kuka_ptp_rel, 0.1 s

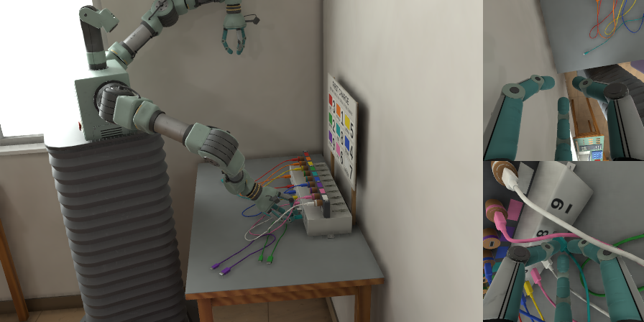R joints 71 51 -123 101 20 -72 -37, 555 -377 40, 73 -25 -63, -60 21 -77, 13, tips 0 -14 146, 13 7 145, -13 7 145. L joints 129 11 -132 44 -84 122 -110, 600 176 528, 0 0 -100, 0 -100 0, 30, tips 0 23 147, 20 -11 147, -20 -11 147. Torso joints 444. Camera -118 -1737 902, 32 86 -39, 93 -37 -7

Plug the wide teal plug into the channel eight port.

R: PTP_REL {A1 -0.05, A2 -0.04, A3 0.02, A4 -0.01, A5 0.00, A6 -0.05, A7 0.03}
R: GRIP(0.0)
R: SET_thumb({thumb_x 0.0, thumb_y -4.5, thumb_z 3.2})
R: SET_index({index_x 7.2, index_y 4.1, index_z 4.6})
R: SET_middle({middle_x -6.9, middle_y 4.1, middle_z 4.7})
L: GRIP(30.5)
